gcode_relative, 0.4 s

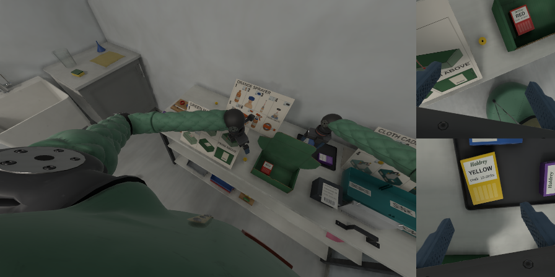R 850 -346 115, 0 0 -100, 3 -100 0, 87. L 584 44 271, 25 -24 -94, -71 -71 0, 110. Base. Camera 133 28 894, 53 23 -81, 40 -92 0

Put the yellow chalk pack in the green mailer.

T1 G91 G1 X22.1 Y-0.9 Z-40.0 A0.1 B0.0 C0.5 S71.0
T2 G91 G1 X0.0 Y0.1 Z0.0
